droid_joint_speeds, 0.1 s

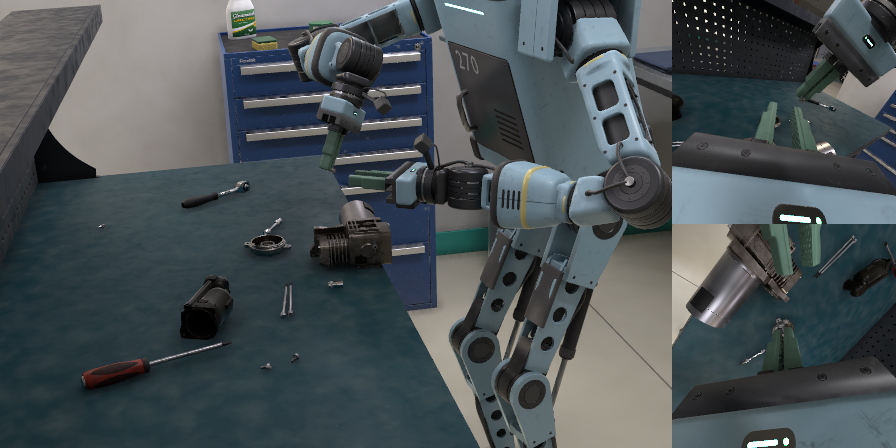R joints 87 16 -82 113 -132 90 -44, 436 27 173, 42 18 -89, 59 69 42, 3. L joints 20 51 -48 128 -65 -16 -80, 403 109 161, 74 -67 1, -67 -74 0, 21. Torso joints 480. Base. Camera 964 1721 697, -28 -90 -34, -95 32 -5

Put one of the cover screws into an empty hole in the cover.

[-0.01, -0.01, -0.01, -0.01, -0.01, 0.00, 0.00, 1.00, 0.39, -0.34, -0.52, -0.02, 0.45, -0.43, -0.60, 0.81, 0.003, 0.000, 0.000, 0.00]
